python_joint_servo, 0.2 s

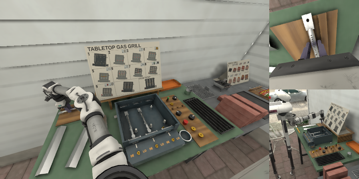R joints -8 94 -104 42 -80 86 -43, 857 313 876, 1 -7 -100, 100 3 1, 25. Torso joints 637. Base. Head -19 38. Camera 252 -28 1441, 75 -25 -62, -32 -95 0
arm.servo_j([-0.138, 1.635, -1.819, 0.728, -1.394, 1.503, -0.746])
arm.gripper.move(0.025)
torso.move(0.637)
base.move(0.000, 0.000, 0.000)
head.move(-0.325, 0.664)

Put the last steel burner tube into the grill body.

arm.servo_j([-0.138, 1.633, -1.819, 0.727, -1.395, 1.500, -0.747])
